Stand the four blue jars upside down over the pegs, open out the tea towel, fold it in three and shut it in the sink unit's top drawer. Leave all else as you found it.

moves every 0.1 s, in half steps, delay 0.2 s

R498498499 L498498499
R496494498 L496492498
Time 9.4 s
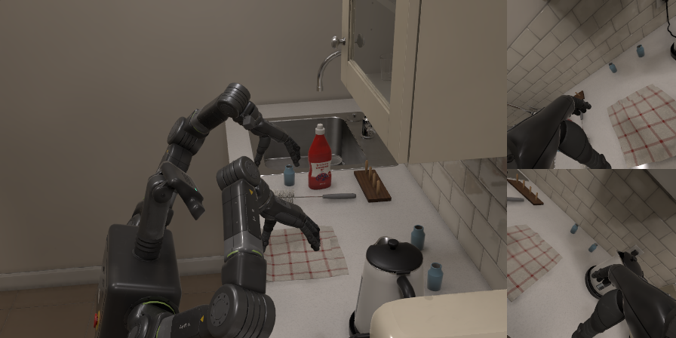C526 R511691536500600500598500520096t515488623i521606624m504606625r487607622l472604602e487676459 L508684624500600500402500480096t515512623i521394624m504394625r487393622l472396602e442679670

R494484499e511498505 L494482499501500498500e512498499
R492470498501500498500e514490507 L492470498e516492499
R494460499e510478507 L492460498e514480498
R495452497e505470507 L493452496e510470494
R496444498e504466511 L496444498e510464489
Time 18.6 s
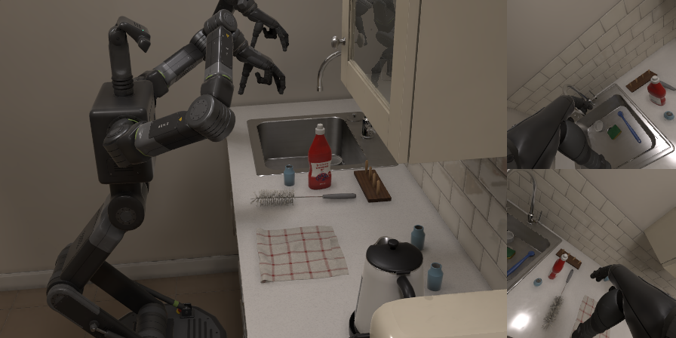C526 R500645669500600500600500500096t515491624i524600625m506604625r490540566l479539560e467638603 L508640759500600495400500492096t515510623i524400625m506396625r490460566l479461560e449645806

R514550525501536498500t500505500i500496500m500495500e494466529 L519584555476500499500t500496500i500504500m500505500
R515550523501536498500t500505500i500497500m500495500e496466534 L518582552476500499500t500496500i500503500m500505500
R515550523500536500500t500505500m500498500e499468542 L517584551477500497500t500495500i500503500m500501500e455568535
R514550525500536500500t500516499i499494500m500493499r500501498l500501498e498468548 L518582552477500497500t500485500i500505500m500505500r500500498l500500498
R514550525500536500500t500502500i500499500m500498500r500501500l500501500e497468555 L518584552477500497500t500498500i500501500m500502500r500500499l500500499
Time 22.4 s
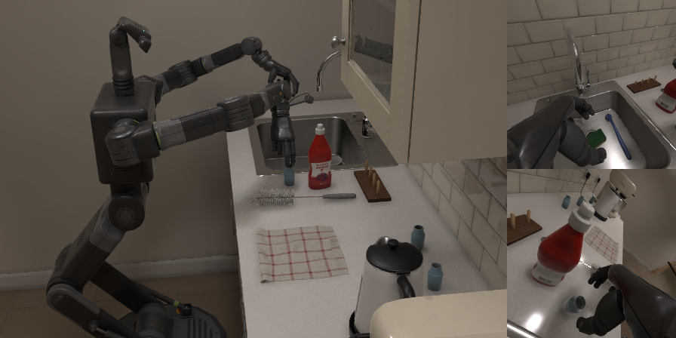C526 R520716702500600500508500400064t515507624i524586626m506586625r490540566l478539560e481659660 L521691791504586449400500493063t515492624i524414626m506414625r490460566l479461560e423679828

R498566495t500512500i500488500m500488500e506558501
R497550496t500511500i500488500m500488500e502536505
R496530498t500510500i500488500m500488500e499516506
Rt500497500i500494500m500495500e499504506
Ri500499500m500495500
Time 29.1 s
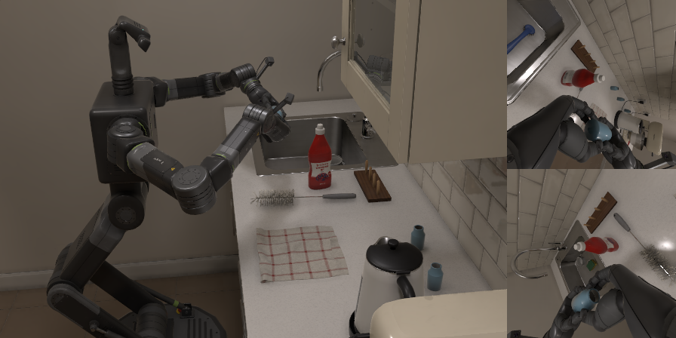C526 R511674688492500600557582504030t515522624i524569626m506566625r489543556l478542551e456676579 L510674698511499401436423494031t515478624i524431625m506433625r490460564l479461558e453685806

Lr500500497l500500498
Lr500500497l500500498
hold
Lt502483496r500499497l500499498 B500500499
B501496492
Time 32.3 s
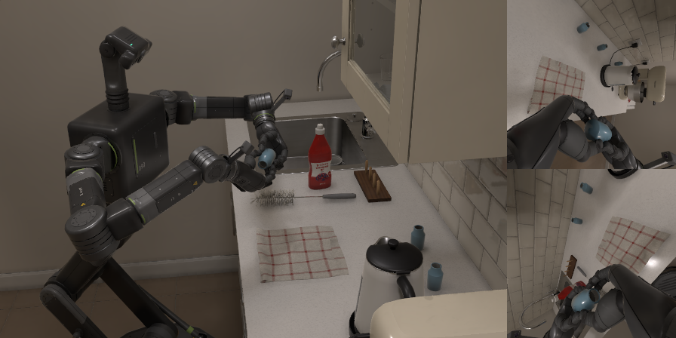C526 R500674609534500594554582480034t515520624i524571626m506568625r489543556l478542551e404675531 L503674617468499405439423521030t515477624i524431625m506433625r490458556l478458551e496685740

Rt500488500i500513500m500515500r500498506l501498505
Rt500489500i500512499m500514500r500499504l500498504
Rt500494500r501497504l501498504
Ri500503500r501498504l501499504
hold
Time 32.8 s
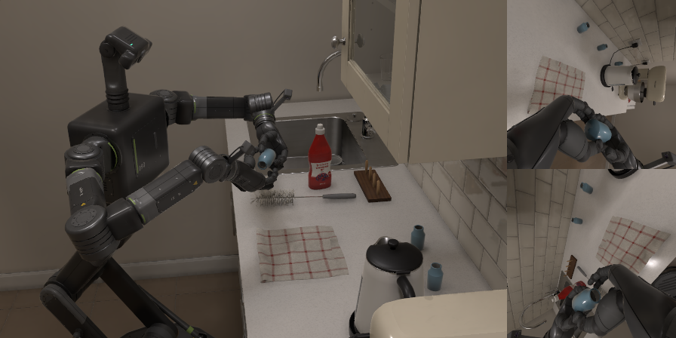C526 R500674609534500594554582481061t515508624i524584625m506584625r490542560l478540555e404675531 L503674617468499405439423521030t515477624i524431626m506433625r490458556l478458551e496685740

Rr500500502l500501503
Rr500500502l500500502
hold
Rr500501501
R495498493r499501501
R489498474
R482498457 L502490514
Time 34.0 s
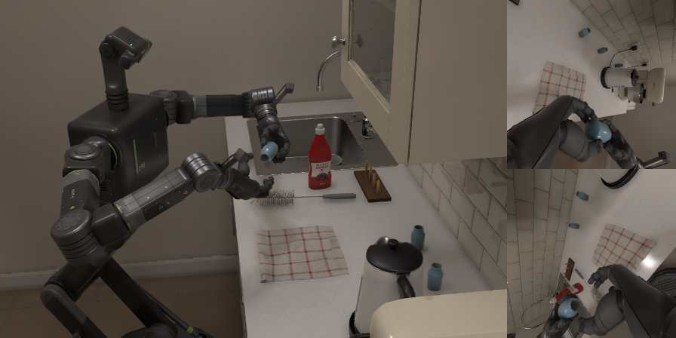C526 R496674598534500594554582480064t515507624i524586626m506586625r490540566l479539560e396676529 L505670624468500405439424520030t515477624i524431626m506433625r490458556l478458551e494683745

R497498496 L556484558528510481500
L560492562529512479500
L559492564530512477500
L558492563530510477500
L557494560529510479500
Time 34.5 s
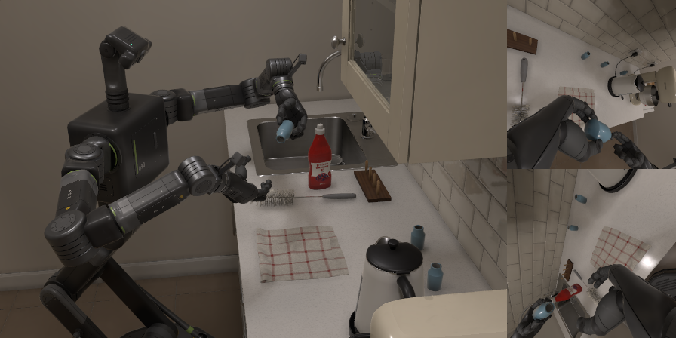C526 R495674594534500594554582481064t515507624i524586626m506586625r490540566l479539560e394676529 L519661638463525411429431510030t515477624i524431626m506433625r490458556l478458551e494673747

L558494559531510478500
L556494558531510478500e499464493
L556492558530510477500e502460492
L558492559530510477500
L557498560531510478500
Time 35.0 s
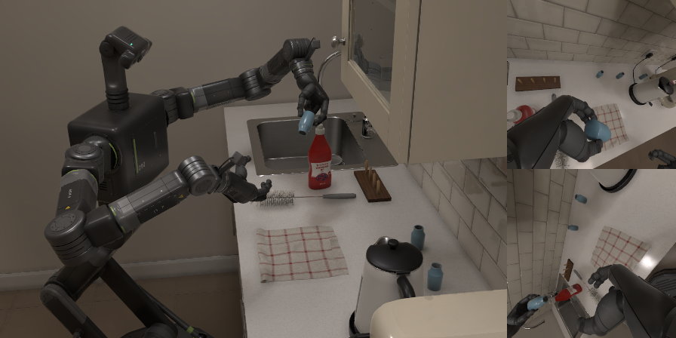C526 R495674594534500594554582480064t515507624i524586626m506586625r490540566l479539560e393676529 L535661655463556426417445500030t515477624i524431626m506433625r490458556l478458551e495664745

L556488558530512477500
L554494557530510477500
L554494557530510477500
L555494559530510477500
L556496558530510477500
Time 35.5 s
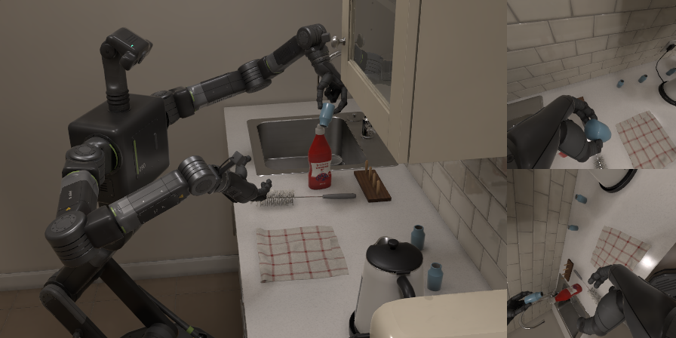C526 R495674595534500594554582480064t515507624i524586626m506586625r490540566l479539560e394677529 L551661672470581449407464497030t515477624i524431626m506433625r490458556l478458551e495656742

L556496558530510477500
L554498557530510477500e500480491
L554502557530510477500e497484496
L553520554530510477500
L548550551527510478500t502483496i498511497r500499500l500500499
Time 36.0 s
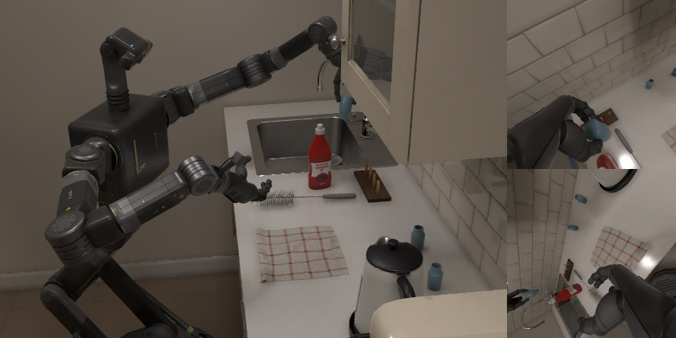C526 R495674595534500594554582480064t515507624i524586626m506586625r490540566l479539560e394677529 L567661689484596477401483499030t515477624i524431626m506433625r490458556l478458551e495651739

L540574541522508484500
L525594526514504489500
L510602512505502494500
L501606507e494550535
L504602509e494542526
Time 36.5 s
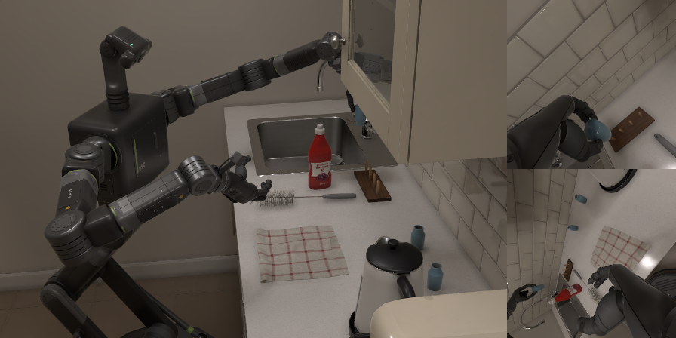C526 R495674595534500594554582480064t515507624i524586626m506586625r490540566l479539560e393676529 L580677701499600499400499505030t515477624i524431625m506433625r490457556l478458551e495658743

L518592522
L528574532
L530546538
L523520530
L510504516
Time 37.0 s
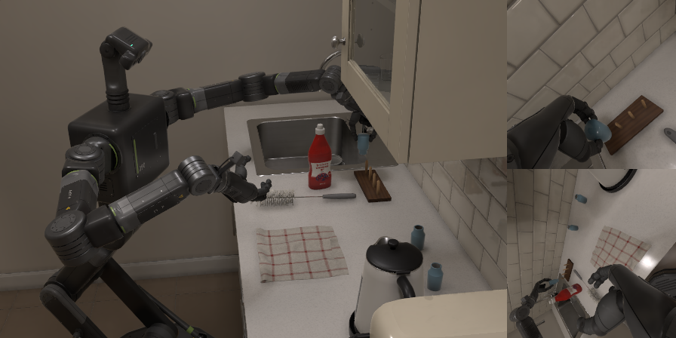C526 R495674595534500594554582480064t515507624i524586626m506586625r490540566l479539560e394677529 L584703706500600500400500505030t515477624i524431625m506433625r490457556l478458551e494669749

L502500505
hold
L498496499
hold
hold
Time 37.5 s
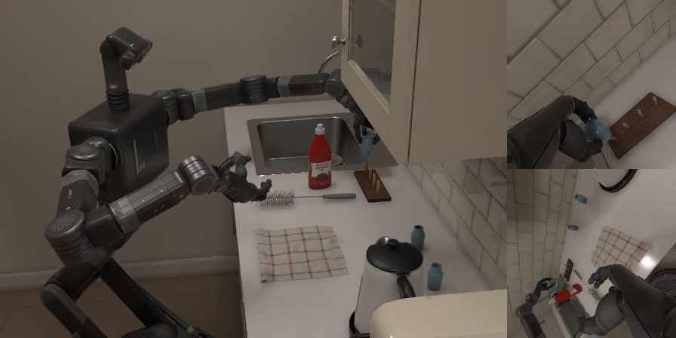C526 R495674595534500594554582480064t515507624i524586626m506586625r490540566l479539560e394677529 L588706710500600499400500505030t515477624i524431625m506433625r490457556l478458551e494671748

hold
hold
hold
L496496498
R496498500
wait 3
L496514503
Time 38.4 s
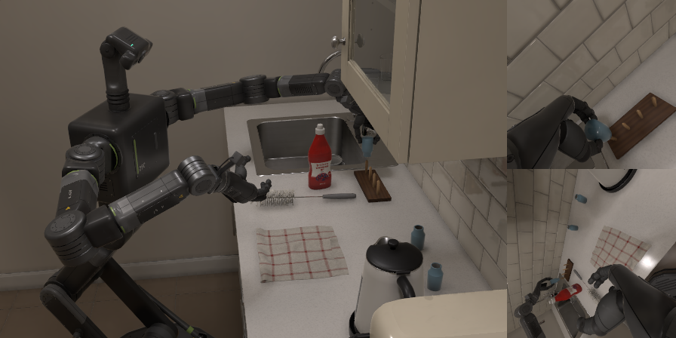C526 R495674595534500594554582480064t515507624i524586626m506586625r490540566l479539560e393677529 L587706710500600500400500505030t515477624i524431625m506433625r490457556l478458551e494671748

L495532504
L496534503
L497528501
L497528501
L497534501
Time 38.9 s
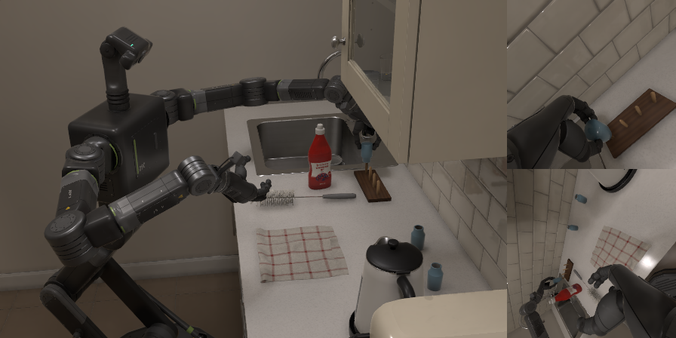C526 R495674595534500594554582480064t515507624i524586626m506586625r490540566l479539560e393677529 L587712710500600499400500505030t515477624i524431625m506433625r490457556l478458551e494673749

L498538499
L498540499
L498534499
L497522501
L497510501
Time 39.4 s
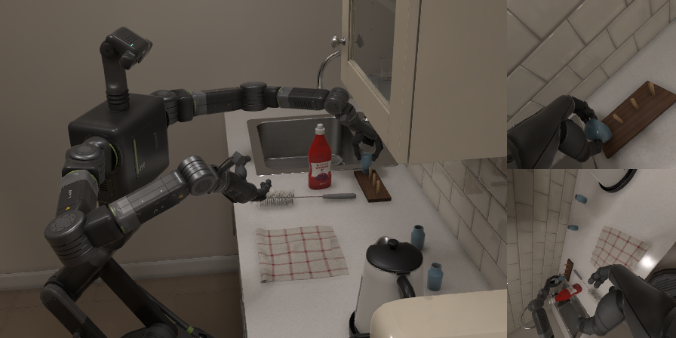C526 R495674595534500594554582480064t515507624i524586626m506586625r490540566l479539560e393677529 L587723710500600500400500505030t515477624i524431625m506433625r490457556l478458551e493678749

hold
R500498500
hold
Lt501487497i499508498m500504499
Lt500496500i500503500m500502500
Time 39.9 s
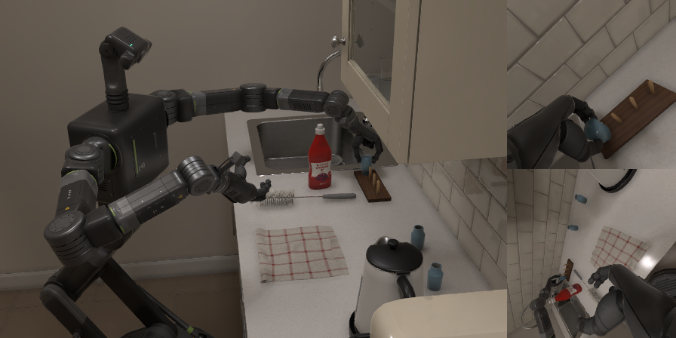C526 R495674594534500594554582480064t515507624i524586626m506586625r490540566l479539560e393677529 L587724710500600499400500505030t515477624i524431625m506433625r490457556l478458551e493679749

Lt500501500i500499500m500499500
Lt500501500i500499500m500499500
Lt500502500i500498500m500498500
Lt500502500i500498500m500498500
Lt500505500i500494500m500493500r500501501l500501501
Lt500510500i499489500m500487500r500500503l501503503
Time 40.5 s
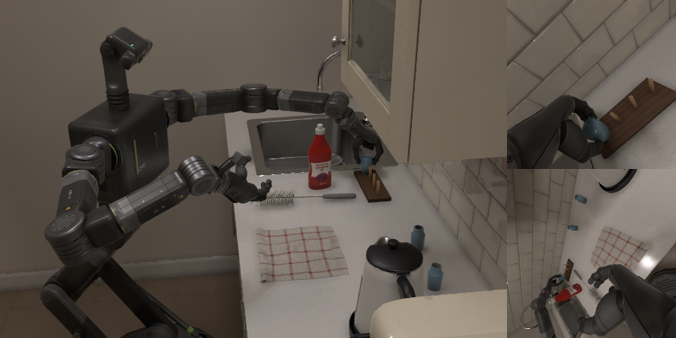C526 R495674594534500594554582480064t515507624i524586626m506586625r490540566l479539560e393677529 L587725710500600499400500505035t515480624i524429626m506431625r490457556l478458551e493679749

Lt500513500i499487500m500485500r500501504l500501504
Lt500509500r500501503l501501503
Lr500503504l501500505
Lr500502504
Ll500500504
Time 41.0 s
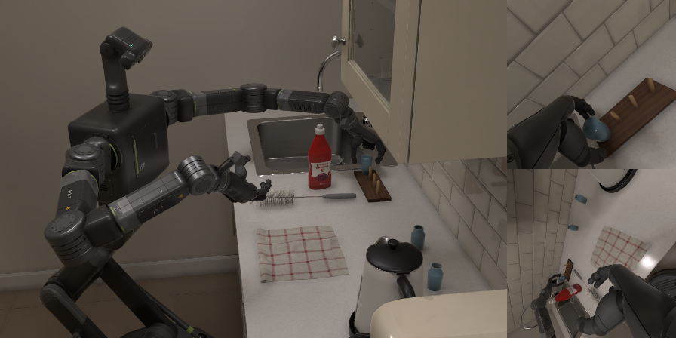C526 R495674594534500594554582480064t515507624i524586626m506586625r490540566l479539560e393677529 L587725710500600500400500505063t515492624i523414626m506415625r490458560l478461555e493679749

Lr500500502l500500502
L497492501r500500502e500490500
L497462501
L498428499
L498406499
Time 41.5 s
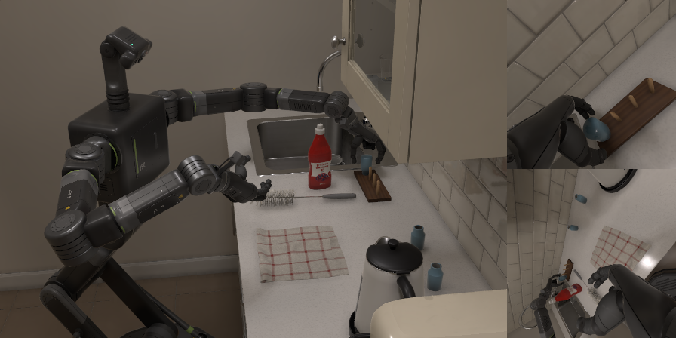C526 R495674595534500594554582480064t515507624i524586626m506586625r490540566l479539560e393676529 L587724711500600500400500505064t515493624i523414626m506414625r490460565l478461559e493678749

L498392499r500500501
L497388501
L495388497
L486396484493498505500e508446475
L474406467486496511500
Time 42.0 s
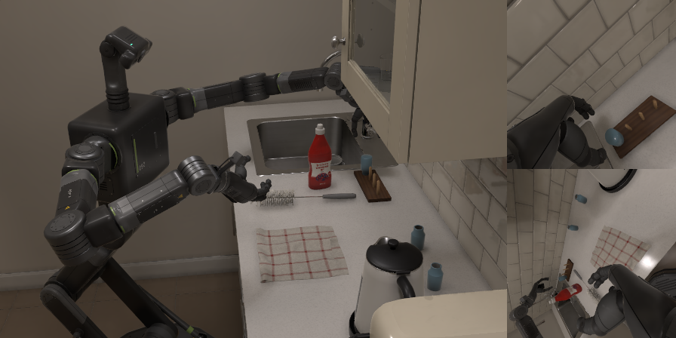C526 R495674594534500594554582480064t515507624i524586626m506586625r490540566l479539560e393676529 L587697711500600499400500505064t515493624i523414626m506414625r490460566l478461559e494669747

L463438450478492516500
L455470439474490520500
L450490434473490522500
L449498433470490523500
L449500433470490523500
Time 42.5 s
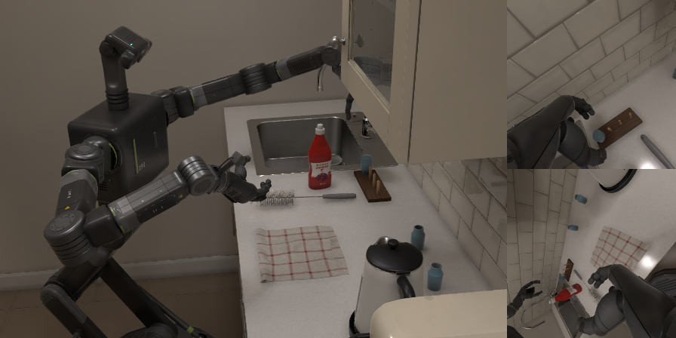C526 R495674594534500594554582480064t515507624i524586626m506586625r490540566l479539560e393676529 L578680698487597481401487500064t515493624i523414626m506414625r490460566l478461559e495660742

L450500434470490523500e498512504
L449500432469490522500
L449500433469490522500
L449502433470490523500
L449502433470490523500
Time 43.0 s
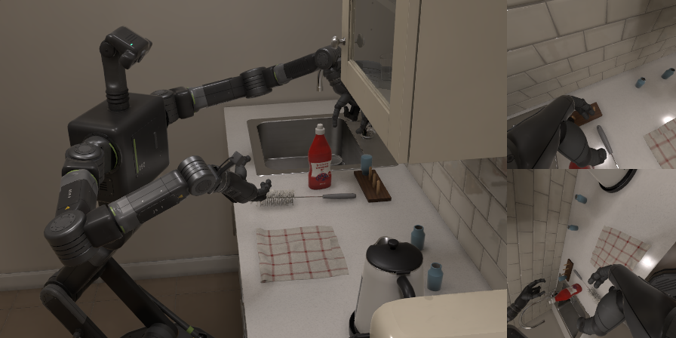C526 R495674594534500594554582480064t515507624i524586626m506586625r490540566l479539560e393676529 L564680678472584454406467497064t515493624i523414626m506414625r490460566l478461559e496663742

L449502433470490523500
L449502433470490523500
L447502433471490521500e496528507
L448502431469490520500e496528507
L447502433469490522500e499530502
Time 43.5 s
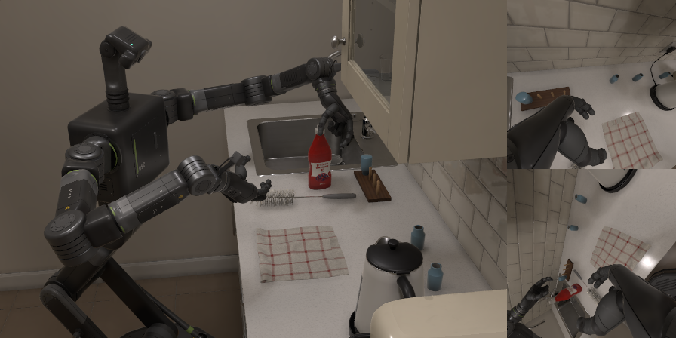C526 R495674594534500594554582480064t515507624i524586626m506586625r490540566l479539560e393676529 L550681658462561430415447500064t515493624i523414626m506414625r490460566l478461559e496671743

L449502433470490523500e498532499
L449504433470490523500e499532497
L447504433470490523500
L447504433471490521500
L447506433469490520500
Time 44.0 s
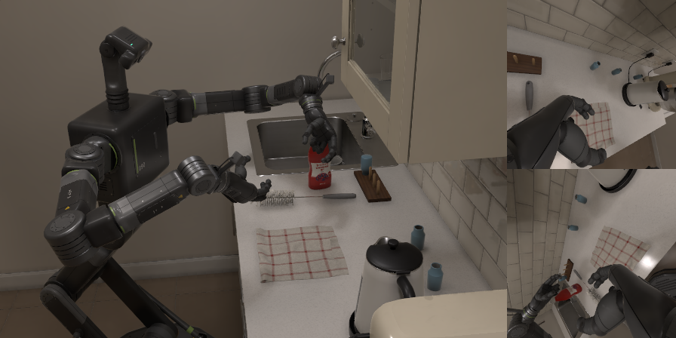C526 R495674594534500594554582480064t515507624i524586626m506586625r490540566l479539560e393676529 L536681639460530413427432510064t515493624i523414626m506414625r490460566l478461559e495679744

L449530436472490519500
L457550447478492518500
L473556469486496511500
L488552487494498504500
L496530500
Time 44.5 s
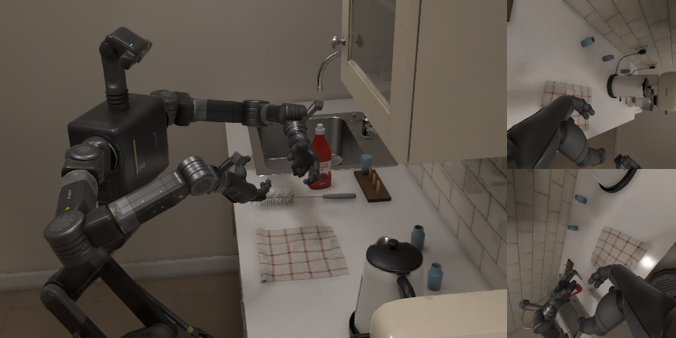C526 R495674594534500594554582480064t515507624i524586626m506586625r490540566l479539560e393677529 L524688621465502406439423521064t515493624i523414626m506414625r490460566l478461559e494690741

L498508504
L500498504500500500500
L499498502
hold
hold
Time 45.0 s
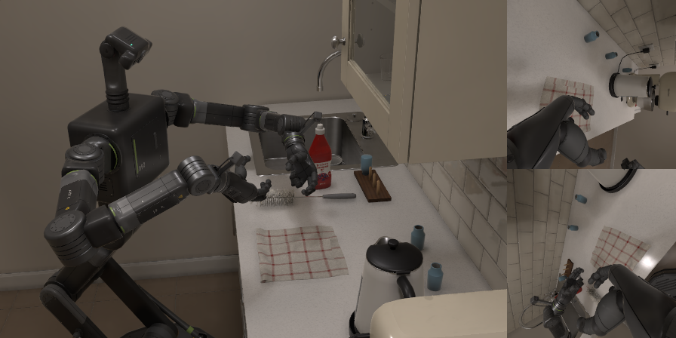C526 R495674594534500594554582480064t515507624i524586626m506586625r490540566l479539560e393677529 L523693621465500406440423522064t515493624i523414626m506414625r490460566l478461559e493695741

L501498503
R500498504
hold
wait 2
B500499502
B500495510
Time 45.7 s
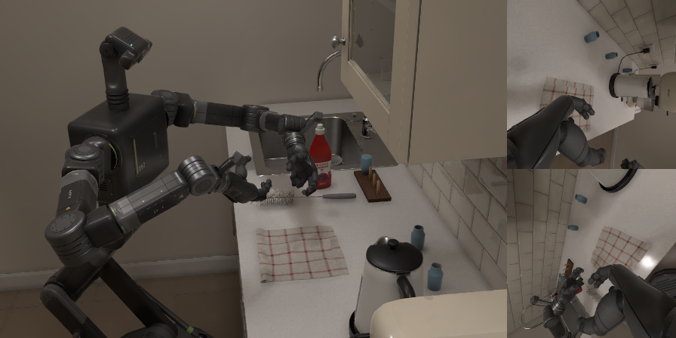C526 R495674595534500594554582480064t515507624i524586626m506586625r490540566l479539560e394677529 L524694621465500406440423522064t515493624i523414626m506414625r490460566l478461559e493695741

B500490521
B500484532
B501479541
B501475551
B501472558
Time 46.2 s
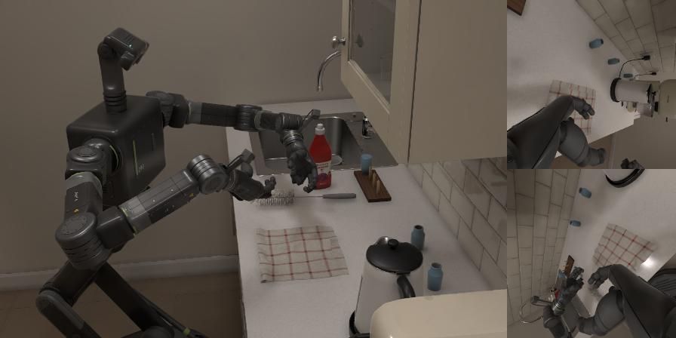C526 R498674598527500596555582484064t515507624i524586626m506586625r490540566l479539560e400677525 L525694626472500404438423518064t515493624i523414626m506414625r490460566l478461559e487695743

B502468565
B502465570
B503463576
B503462578
B503462578
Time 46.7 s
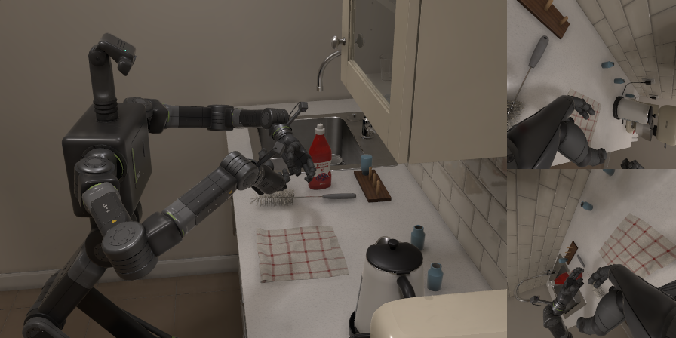C526 R507674607503500600557582498064t515507624i524586626m506586625r490540566l479539560e428677514 L526694641496500400436423502064t515493624i523414626m506414625r490460566l478461559e463695746

B502462578
B502463576
R497498501 B502465571
B502467566
B502470561
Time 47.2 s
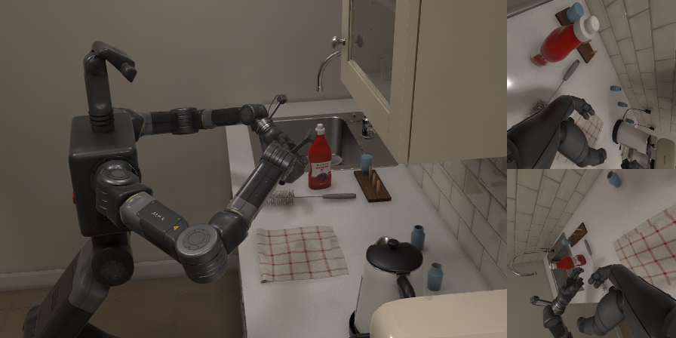C526 R514674622474500597555582515064t515507624i524586626m506586625r490540566l479539560e466677510 L523693660526500403438423483064t515493624i523414626m506414625r490460566l478461559e432695741

B502475552
B501479543
B500484533
B500489523
B500494512
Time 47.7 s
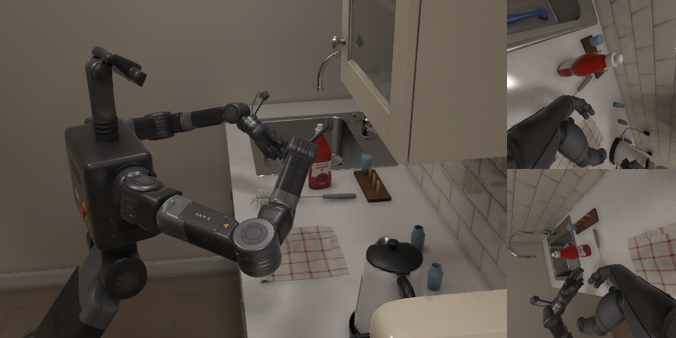C526 R517674633455500589551582526064t515507624i524586626m506586625r490540566l479539560e494677514 L518694672545500411443423471064t515493624i523414626m506414625r490460566l478461559e411695733

hold
hold
hold
R517504493496494491500 L497498501
R539510484489488481500 L497498501
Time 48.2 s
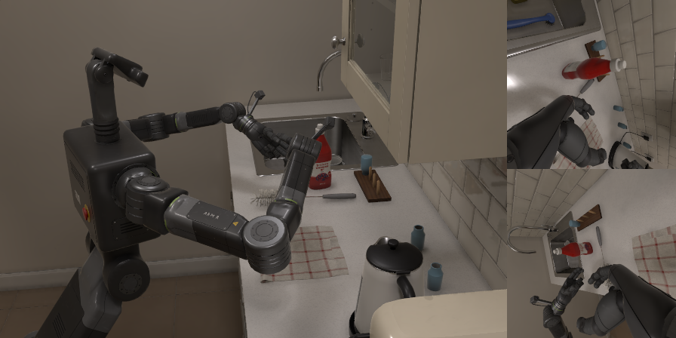C526 R517674635452500588550582527064t515507624i524586626m506586625r490540566l479539560e500677515 L517694674547500412444423469064t515493624i523414626m506414625r490460566l478461559e406695730

R555514481484486474500
R559516481483484471500 L496500503
R560516479483484471500
R558518478481482470500
R558518478481482470500
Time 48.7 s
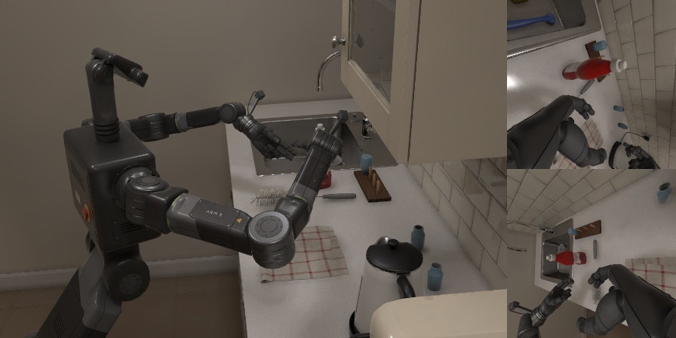C526 R530679630444520580563574525064t515507624i524586626m506586625r490540566l479539560e502676519 L517694674547500412444423469064t515493624i523414626m506414625r490460566l478461559e406695730

R560516479481484470500
R559516481483484471500
R559516481483484471500
R559518481482484469500
R558518478482484469500
